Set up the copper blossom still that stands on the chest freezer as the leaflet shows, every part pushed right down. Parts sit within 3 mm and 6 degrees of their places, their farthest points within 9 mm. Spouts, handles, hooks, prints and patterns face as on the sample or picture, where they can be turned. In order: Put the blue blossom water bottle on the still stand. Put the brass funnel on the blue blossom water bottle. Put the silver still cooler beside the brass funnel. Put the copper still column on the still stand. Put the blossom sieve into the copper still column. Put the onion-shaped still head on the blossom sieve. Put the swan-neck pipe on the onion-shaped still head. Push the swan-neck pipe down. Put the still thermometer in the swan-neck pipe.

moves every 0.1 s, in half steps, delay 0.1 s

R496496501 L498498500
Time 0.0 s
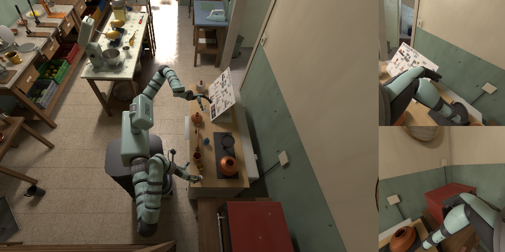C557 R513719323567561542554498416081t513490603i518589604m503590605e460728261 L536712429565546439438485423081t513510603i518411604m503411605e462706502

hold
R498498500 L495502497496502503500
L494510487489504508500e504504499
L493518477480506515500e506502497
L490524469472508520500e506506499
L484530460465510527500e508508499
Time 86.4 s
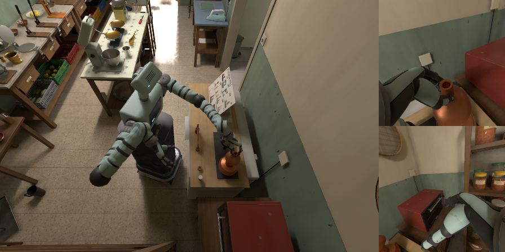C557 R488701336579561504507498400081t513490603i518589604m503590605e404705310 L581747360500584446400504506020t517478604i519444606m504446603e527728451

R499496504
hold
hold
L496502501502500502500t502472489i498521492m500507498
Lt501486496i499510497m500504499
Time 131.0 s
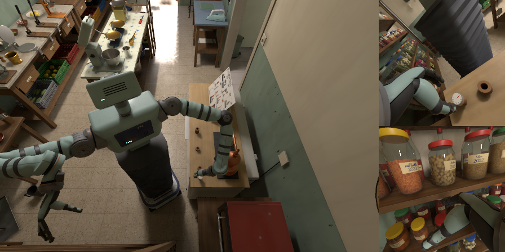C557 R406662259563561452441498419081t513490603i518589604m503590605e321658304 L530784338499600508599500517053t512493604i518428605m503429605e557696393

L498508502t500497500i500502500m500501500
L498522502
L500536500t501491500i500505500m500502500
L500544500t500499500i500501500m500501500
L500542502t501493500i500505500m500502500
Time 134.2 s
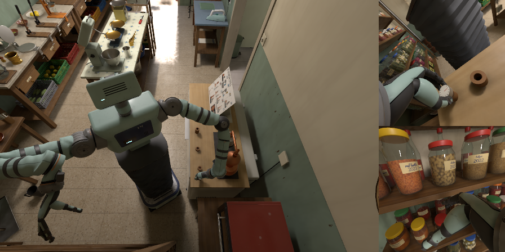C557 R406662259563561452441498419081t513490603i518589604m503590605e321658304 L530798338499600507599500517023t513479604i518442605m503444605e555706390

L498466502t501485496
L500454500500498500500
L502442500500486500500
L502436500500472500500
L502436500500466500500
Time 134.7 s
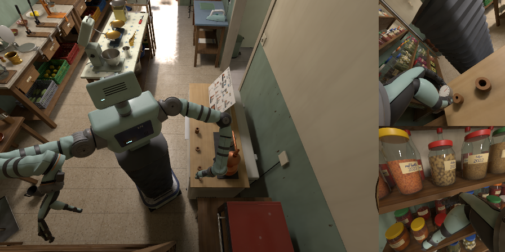C557 R406662259563561452441498419081t513490603i518589604m503590605e321658304 L530788338499600507598500521023t513479604i517443605m503444605e557699393

L504438499500464500500e509450533
L504440499500462502500e506448529
L506442497500462502500e503458534
L507444495500464500500e501464534
L509446495500464500500e498462531
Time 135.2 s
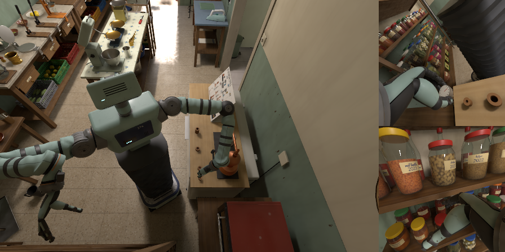C557 R406662259563561452441498419081t513490603i518589604m503590605e321658304 L531772337497600506584500553023t513479604i517443605m503444605e559686403

L510450497500464502500e497462525
L510450497500464500500e495462525
L509452495500464500500e494462527
L509454495500464500500
L513450494500464500500
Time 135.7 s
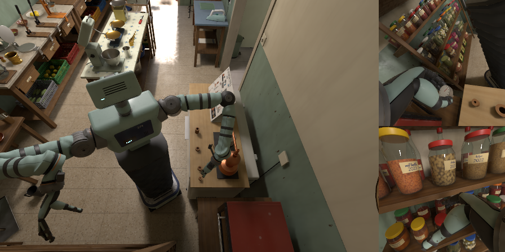C557 R406663259563561452441498419081t513490603i518589604m503590605e321658304 L534758335495600505561499579023t513479604i517443605m503444605e558675411

L513452494500464500500
L513454494498464500500
L515456494500464500500
L515458494500464500500
L517458494500464500500
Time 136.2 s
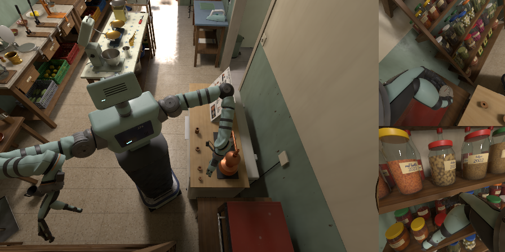C557 R406662259563561452441498419081t513490603i518589604m503590605e322658304 L539746333494600502530500595023t513479604i517443605m503444605e555667417

L520458495500464500500
L518458496500464500500
L520458495500462500500
L520460495500462500500
L522460495500464500500
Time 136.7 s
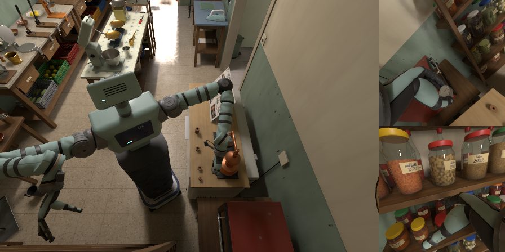C557 R406662259563561452441498419081t513490603i518589604m503590605e322658304 L544735331493600500496500600023t513479604i517443605m503444605e553663422

L524462497500464500500
L524462497500462500500
L524462499500462500500
L526464500500464500500
L526464500500464500500e498484498
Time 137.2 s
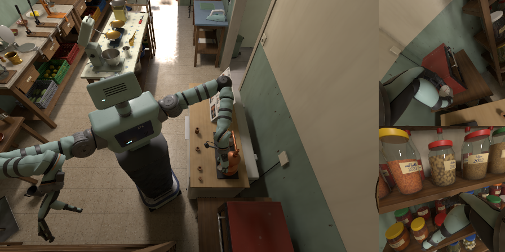C557 R406662259563561452441498419081t513490603i518589604m503590605e322658304 L551725330494600498461499592023t513479604i517443605m503444605e552661423

L529464502500464498500
L531466504500464498500
L532470510500464500500
L532468512500464500500
L532470516500464500500
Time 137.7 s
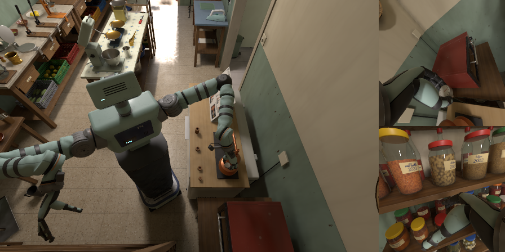C557 R406662259563561452441498419081t513490603i518589604m503590605e321658304 L559716331495600496432500573023t513479604i517443605m503444605e551658423

L535474519500464498500
L534476524500462498500
L534480528502462500500
L533484532502464500500
L531488536500464498500
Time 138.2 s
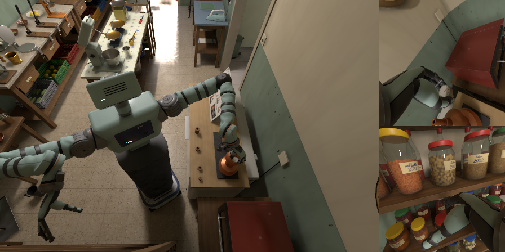C557 R406662259563561452441498419081t513490603i518589604m503590605e321658304 L569710337497600494411499545023t513479604i517443605m503444605e550657424

L530492542500464498500
L526496543500466500500
L514498526500480500500
L503498510
hold
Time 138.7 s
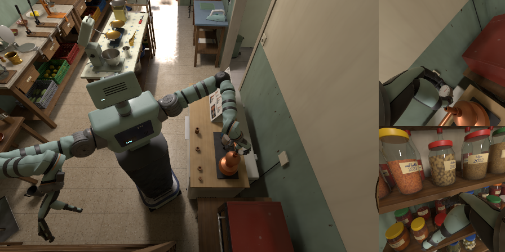C557 R406662259563561452441498419081t513490603i518589604m503590605e321658304 L576709346499600493401500517023t513479604i517443605m503444605e549657428

L498496500502500500500
hold
hold
L509502523500484500500t500485496
L518510546500468500500
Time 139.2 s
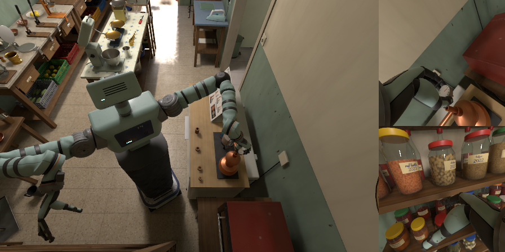C557 R406662259563561452441498419081t513490603i518589604m503590605e321658304 L577709346499600494401500516023t513479604i517443605m503444605e549657427

L517518550500464498500
L512524547500468498500
L507522533500476500500
L502516516500484500500
L501508506
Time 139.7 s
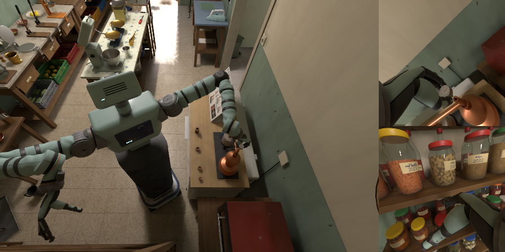C557 R406662259563561452441498419081t513490603i518589604m503590605e321658304 L581715357501600493401500488023t512479604i517443605m503444605e548659431

hold
L498498500
hold
hold
hold
L498498500
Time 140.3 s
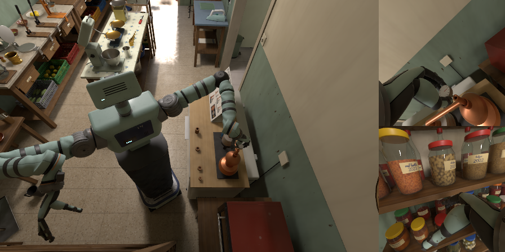C557 R406662259563561452441498419081t513490603i518589604m503590605e321658304 L581716358501600494401500485023t512479604i517443605m503444605e549659431

L498502500500498500500
L498506500500496500500
L498506500
L498506500498498500500
L498508502
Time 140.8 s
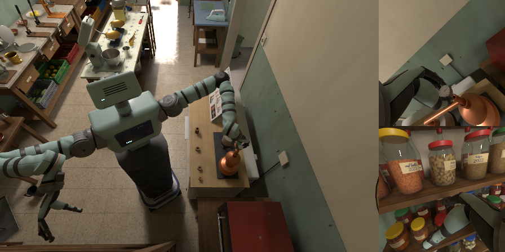C557 R406662259563561452441498419081t513490603i518589604m503590605e321658304 L581718358501600493401500483023t512479604i517443605m503444605e549659430

L498508502
L498506502
L498506502
L498508500
L498508500
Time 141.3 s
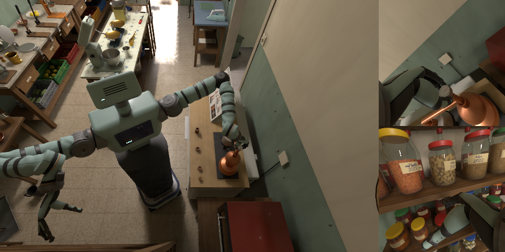C557 R406662259563561452441498419081t513490603i518589604m503590605e321658304 L581721358501600493402500482023t512479604i517443605m503444605e549660430

L500510502
L500510502
L498510502
L498510502
L498510502
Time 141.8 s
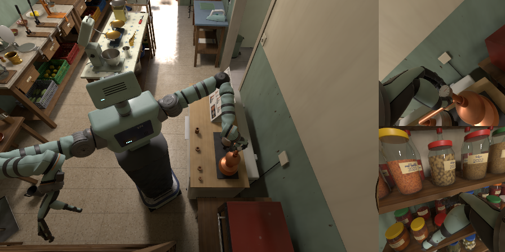C557 R406662259563561452441498419081t513490603i518589604m503590605e321658304 L580723358501600493402500482023t512479604i517443605m503444605e550660429

L498510502
L498510502
L498508502
L500498502500500500500
hold
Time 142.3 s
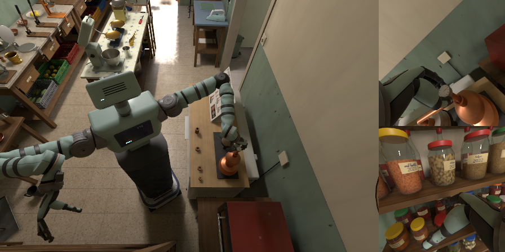C557 R405662259563561452441498419081t513490603i518589604m503590605e321658304 L580725358502600493402500482023t512479604i517443605m503444605e550660429

Lt502485496
hold
hold
hold
L498498500t501488497i500508498m501504499
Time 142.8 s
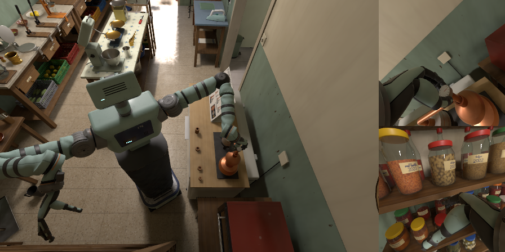C557 R406662259563561452441498419081t513490603i518589604m503590605e321658304 L580725358502600493402500482023t513479604i517443605m503444605e550660429

L498496500t500495499i500503499m500502499
Lt500501500i500499500m500499500
L500494502t500501500i500499500
Lt500502500i500498500m500498500
L498492500t500502500i500498500m500497500
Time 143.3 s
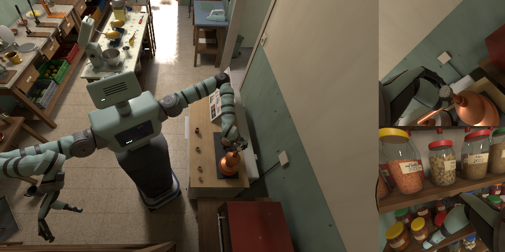C557 R406662259563561452441498419081t513490603i518589604m503590605e321658304 L581724358502600493402500482027t513481604i518441605m503443605e550660429

L498484500t500505500i500495500m500494500
L498472502t500510500i500489500m500488500
L499454504t500510500i500489500m500488500
L495438505
L477434507
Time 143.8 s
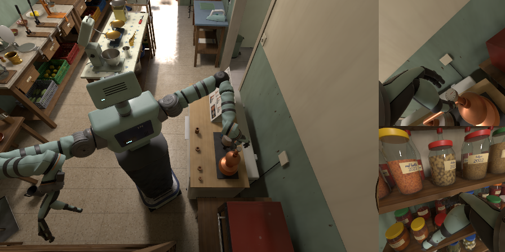C557 R406662259563561452441498419081t513490603i518589604m503590605e321658304 L580717358502600492402500482047t513490604i518431605m503431605e549660431

L455438510
L433456511
L419476513
L417488515
L421494515
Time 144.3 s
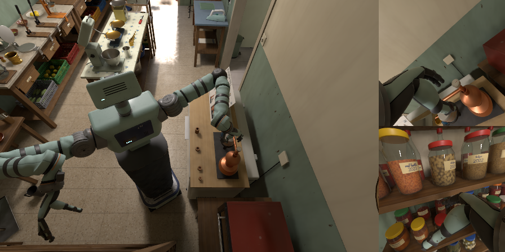C557 R406662259563561452441498419081t513490603i518589604m503590605e321658304 L565705361502600492402501483052t513493604i518429605m503428605e546658435

L441498510
L462498505
L482500502
hold
hold
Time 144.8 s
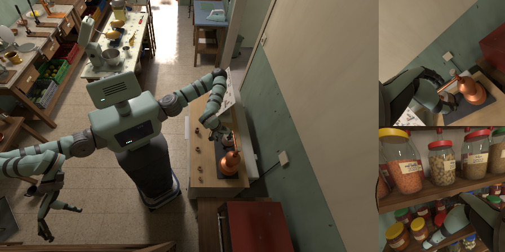C557 R406662259563561452441498419081t513490603i518589604m503590605e321658304 L553705363502600492402501482052t513493604i518429605m503428605e546658434

hold
hold
hold
hold
hold
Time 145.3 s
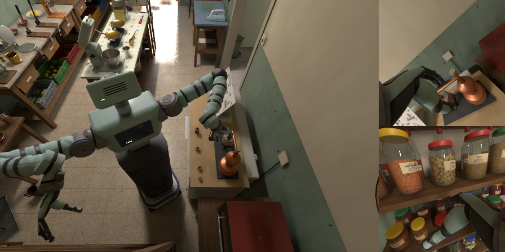C557 R406662259563561452441498419081t513490603i518589604m503590605e321658304 L553705363502600493402500482052t513493604i518429605m503428605e546658434

hold
hold
hold
hold
hold
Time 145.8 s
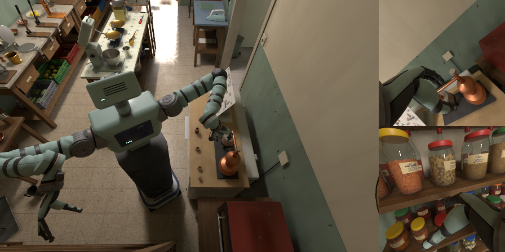C557 R406662259563561452441498419081t513490603i518589604m503590605e321658304 L553705363502600493402500482052t513493604i518429605m503428605e546658434

done
